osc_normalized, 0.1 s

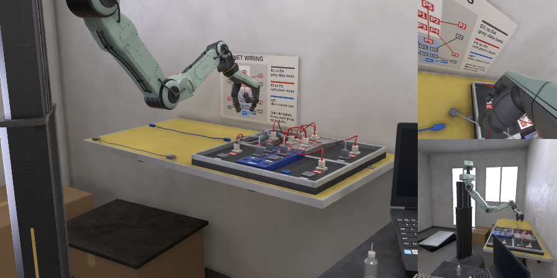R 614 473 152, -2 10 -99, 100 9 -1, 19, tips 19 29 148, 20 83 150, 8 52 90, -13 48 79. Base. Camera 161 -1481 531, 15 96 -24, 99 -16 -2

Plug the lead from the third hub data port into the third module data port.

[0.001, 0.005, -0.095, 0.000, 0.000, 0.000, 0.67, 0.000, 0.000, 0.000, 0.000, 0.000, 0.000, 0.000, 0.000, 0.000, 0.000, 0.000, 0.000, 0.000, 0.000, 0.000]
